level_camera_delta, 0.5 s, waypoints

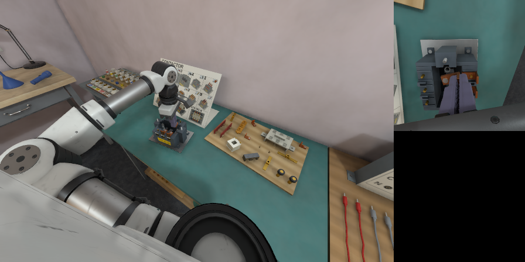R -104 408 426, 0 100 0, -23 0 -97, 3. Base. Head 20 47. Camera 551, 0 73 68, 100 0 0

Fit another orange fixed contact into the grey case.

R415509507500523501497 B500500500
